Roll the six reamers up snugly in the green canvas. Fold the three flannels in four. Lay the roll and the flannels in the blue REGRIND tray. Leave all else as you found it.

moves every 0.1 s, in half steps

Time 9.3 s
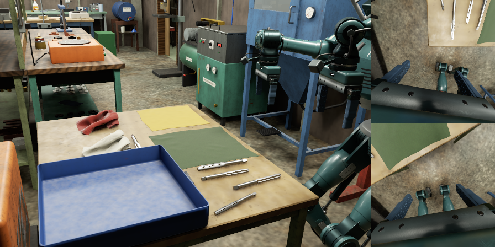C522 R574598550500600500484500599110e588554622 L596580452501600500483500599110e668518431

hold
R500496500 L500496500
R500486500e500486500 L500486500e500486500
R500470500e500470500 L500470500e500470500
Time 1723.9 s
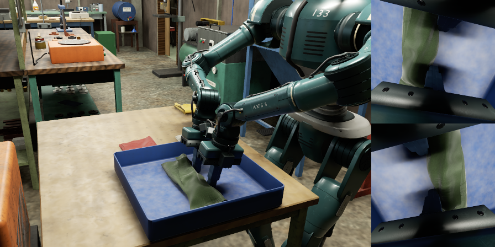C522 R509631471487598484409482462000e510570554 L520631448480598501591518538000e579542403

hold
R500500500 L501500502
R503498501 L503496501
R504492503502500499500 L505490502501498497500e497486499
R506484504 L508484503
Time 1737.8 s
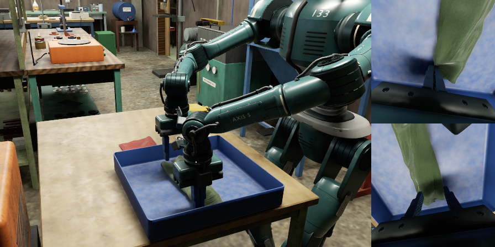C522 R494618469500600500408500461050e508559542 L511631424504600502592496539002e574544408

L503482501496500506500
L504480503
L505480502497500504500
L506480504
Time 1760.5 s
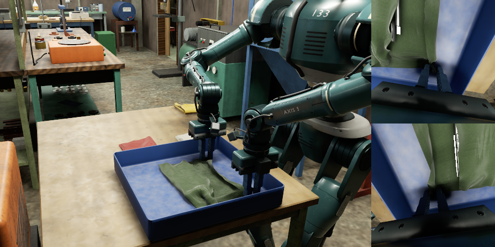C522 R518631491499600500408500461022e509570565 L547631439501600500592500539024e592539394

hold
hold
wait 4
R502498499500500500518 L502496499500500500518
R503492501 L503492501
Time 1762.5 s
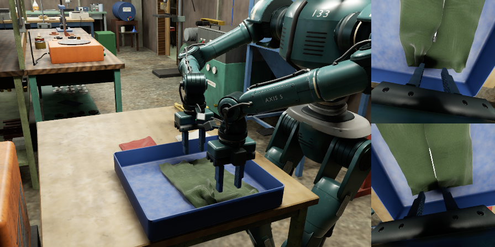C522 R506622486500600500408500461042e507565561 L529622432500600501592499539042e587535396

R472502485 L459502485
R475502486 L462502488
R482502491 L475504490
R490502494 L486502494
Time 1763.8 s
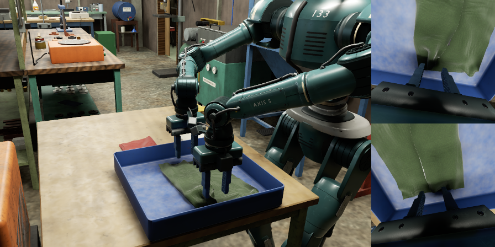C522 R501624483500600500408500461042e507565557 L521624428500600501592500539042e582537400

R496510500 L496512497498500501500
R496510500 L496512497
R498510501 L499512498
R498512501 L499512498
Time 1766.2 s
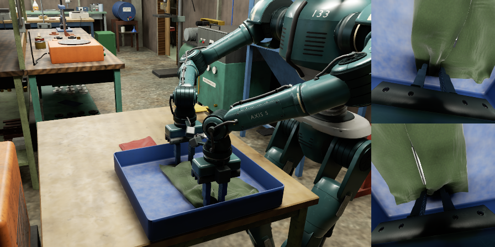C522 R500631484500600500408500461033e508567557 L521631428500600500592500539030e581542401

R500500500500500500497
L500500500500500500497
R500500500500500500497
L500500500500500500497
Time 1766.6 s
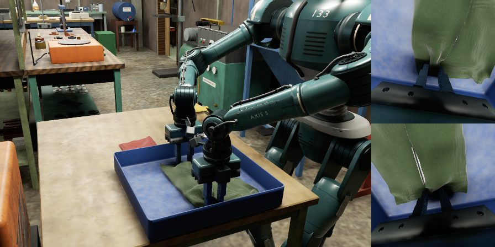C522 R500631484500600500408500461027e508567557 L521631428500600500592500539021e581542401

R500500500500500500497
L500500500500500500497
R500500500500500500497
L500500500500500500497
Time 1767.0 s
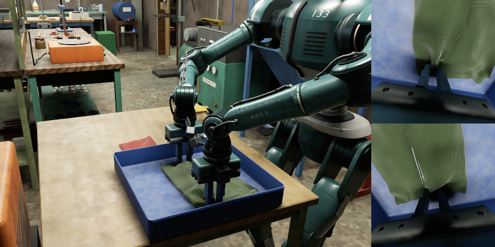C522 R500631484500600500408500461021e508567557 L521631428500600500592500539015e581542401

R502500499500500500497
L500500500500500500497
R500500500500500500497
L500500500500500500497
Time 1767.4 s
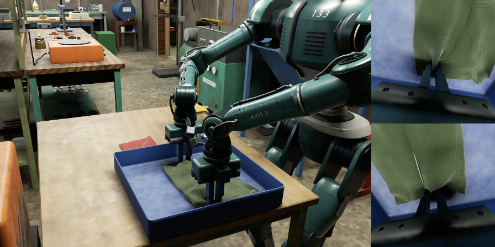C522 R500631484500600500408500461016e508567557 L521631428500600500592500539009e581542401

R500500500500500500497
L500500500500500500497
R500500500502500499497
L500500500500500500497
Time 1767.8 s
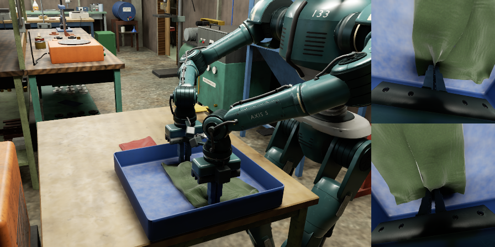C522 R500631484500600500408500461009e508567557 L521631428500600500592500539002e581542401

R500500500500500500497
hold
R500500500500500500497 L500500500500500500507
hold
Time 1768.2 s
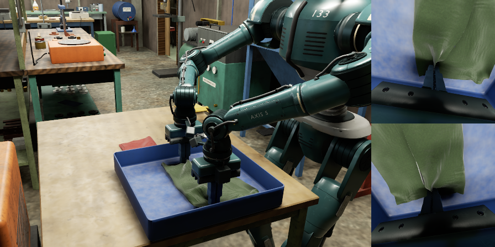C522 R500631484500600500408500461002e508567557 L521631428500600500592501539002e581542401

hold
R500500500500500500507
hold
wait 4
R501500497
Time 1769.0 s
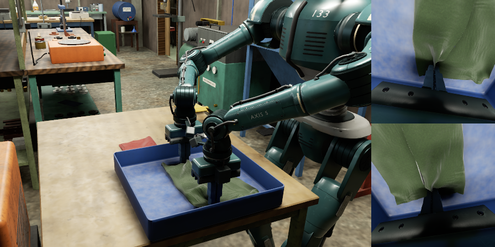C522 R500631484500600500408500461002e508567557 L521631428500600500592500539002e581542401

hold
hold
hold
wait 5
L498500501501500497500
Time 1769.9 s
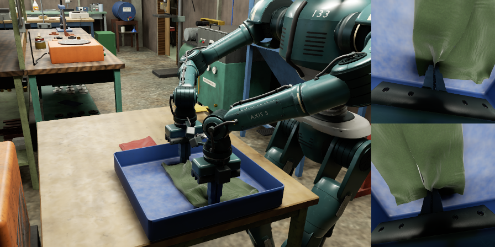C522 R500631483500600500408500461002e508567557 L521631428500600500592500539002e581542401

R501500497
L500500500
hold
hold
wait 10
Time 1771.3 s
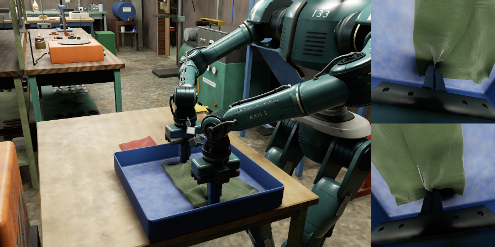C522 R500631483500600500408500461002e508567556 L521631428501600500592499539002e581542402

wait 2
R500500500500500500504 L500498500500500500504
R500498500
R500496500 L500494500
R500492500 L500492500
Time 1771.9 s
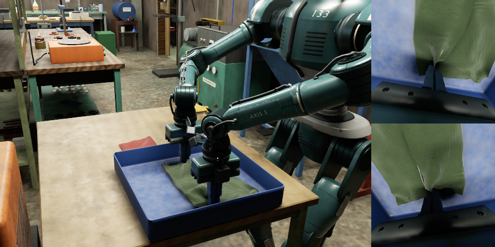C522 R500630483500600500408500461002e508567556 L521630428501600500592499539002e581542401

R500492500 L500492500
R500492500 L500492500
R500492500 L500492500498500501500
R500490500 L500490500
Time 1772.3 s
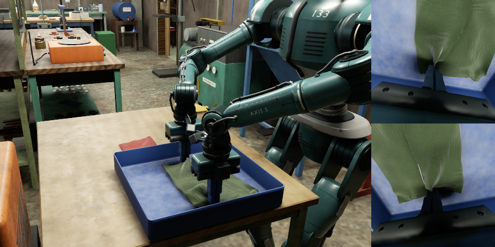C522 R500628483500600500408500461002e508567557 L521629428500600500592500539002e581541401

R500488500 L500488500
R501486502 L502486499
R502484504 L503486501e503486496
R502482504 L503486501e503484496
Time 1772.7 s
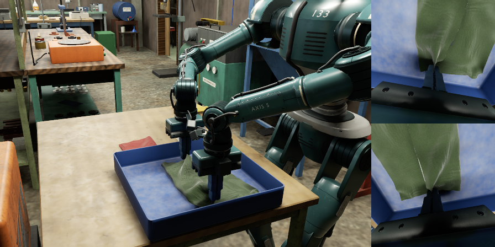C522 R500625483500600500408500461002e507566557 L521626428500600499592500539002e582539400

R499482503 L502484499
R499484503 L504484498
R501484502 L504484500
R502484504e494488505 L503484501
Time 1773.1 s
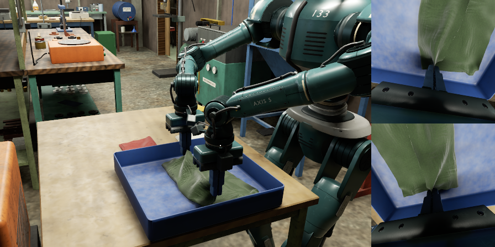C522 R500622484500600500408500461002e507564558 L522623428500600500592500539002e582536399

R504484503 L503484501
R504486504 L505484502
R504486504 L507484501
R504486503 L504486500
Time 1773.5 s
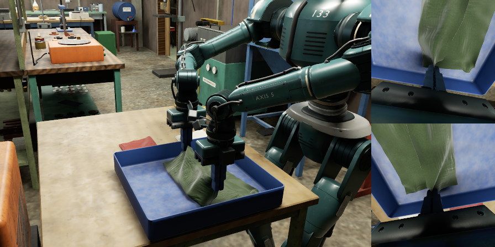C522 R501618485500600500408500461002e506562559 L523619428500600500592500539002e584535398

R503490501 L504490500
R501494502 L503494501
hold
L500498500
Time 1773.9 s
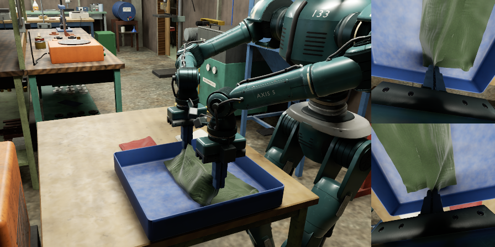C522 R502617485500600500408500461002e505562559 L523618428500600500592500539002e584534398

hold
hold
hold
hold
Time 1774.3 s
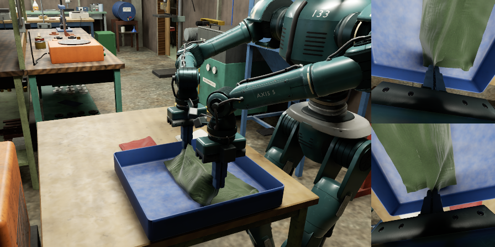C522 R502617485500600500408500461002e505562559 L523618428500600500592500539002e584534398

hold
hold
hold
hold
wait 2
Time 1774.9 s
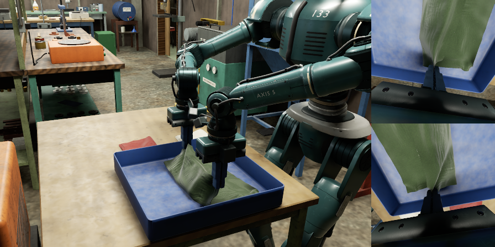C522 R502617485500600500408500461002e505562559 L523618428500600500592500539002e584534398

hold
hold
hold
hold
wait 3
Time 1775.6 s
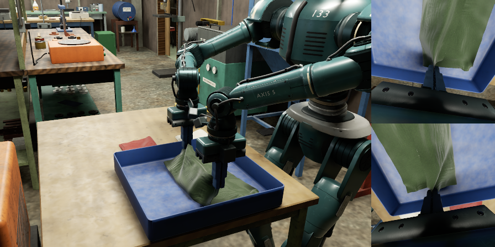C522 R502617485500600500408500461002e505562559 L523618428500600500592500539002e584534398

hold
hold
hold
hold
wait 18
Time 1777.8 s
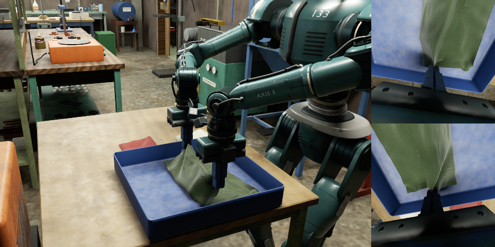C522 R502617485500600500408500461002e505562559 L523618428500600500592500539002e584534398

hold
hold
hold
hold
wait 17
